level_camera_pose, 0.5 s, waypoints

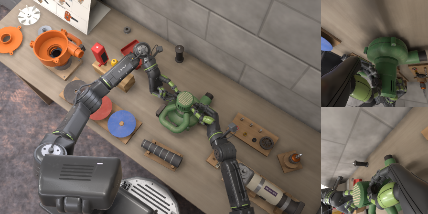R 82 1217 456, -79 0 61, 50 57 65, 14, tips 15 31 124, 24 60 125, 5 61 125, -10 40 63, -21 39 57. L -1 1218 519, 79 0 -61, 31 -86 40, 16, tips 16 -31 124, 24 -61 125, 7 -62 125, -10 -40 63, -21 -40 57. Base. Camera 1363, -5 93 36, 100 5 0
R521804364421500561550557565014t500500500i500500500m500500500r500500500l500500500 L500804380579500439531414540016t500500500i500500500m500500500r500500500l500500500 B500500500

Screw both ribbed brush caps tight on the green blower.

R521805364421500561496600495000t503529488i498487495m500487494r500500495l501500497 L500804380579499439470412463000t503463483i498517494m499518491r500500495l500500496
